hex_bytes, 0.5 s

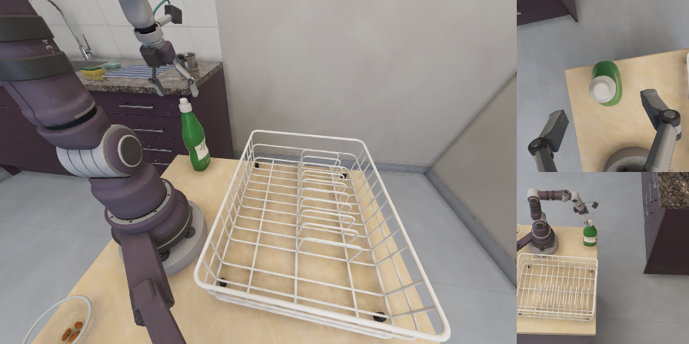R -195 143 437, 1 94 34, 100 0 -5, 70. Camera 392, 0 68 73, 100 0 0

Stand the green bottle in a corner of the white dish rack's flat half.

8027F8A0980080080074F
